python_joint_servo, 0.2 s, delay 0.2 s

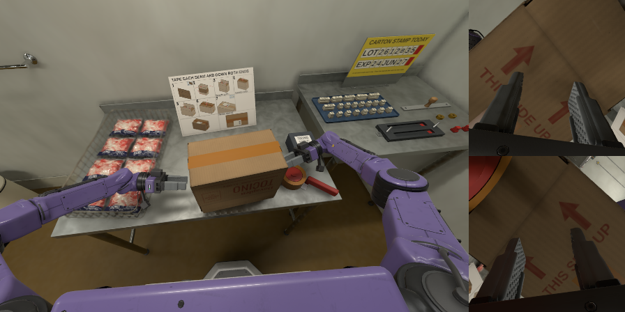R joints 63 41 85 43 27 -121 -40, 511 -235 129, -31 93 -19, -76 -12 64, 50. L joints 68 63 73 90 17 -67 -68, 448 164 129, 0 -98 -19, 76 12 -64, 50. Torso joints 826. Base. Head -4 54. Camera 123 -5 732, 59 -4 -81, -7 -100 0
right.servo_j([1.107, 0.711, 1.489, 0.752, 0.465, -2.112, -0.697])
right.gripper.move(0.050)
left.servo_j([1.180, 1.095, 1.269, 1.578, 0.300, -1.165, -1.184])
left.gripper.move(0.050)
torso.move(0.826)
base.move(0.000, 0.000, 0.000)
head.move(-0.069, 0.944)

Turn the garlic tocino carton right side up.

right.servo_j([1.114, 0.720, 1.477, 0.842, 0.410, -1.995, -0.744])
left.servo_j([1.182, 1.054, 1.272, 1.580, 0.294, -1.115, -1.194])
